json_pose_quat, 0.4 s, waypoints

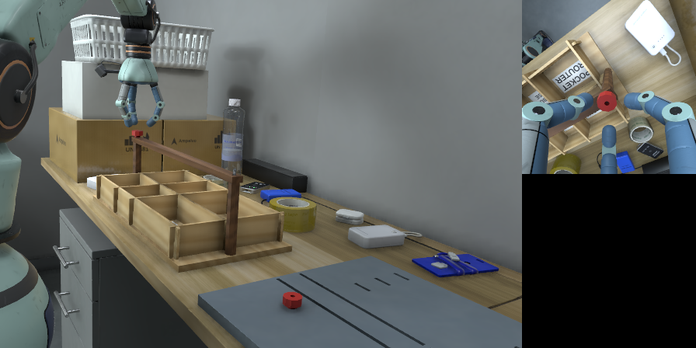R 344 514 195, 0 0 -100, 88 47 0, 42, tips 0 -29 147, 25 14 146, -25 15 146. Base. Camera -61 -661 325, 54 82 -20, 84 -54 6
{"arm": {"position": [0.344, 0.514, 0.195], "rotation": [0.002, 0.515, 0.857, 0.000], "gripper": 0.042, "thumb": [0.000, -0.029, 0.147], "index": [0.025, 0.014, 0.146], "middle": [-0.025, 0.015, 0.146]}, "base": [0.000, 0.000, 0.000]}

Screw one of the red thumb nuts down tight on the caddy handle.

{"arm": {"position": [0.343, 0.512, 0.195], "rotation": [0.002, 0.481, 0.877, 0.001]}}
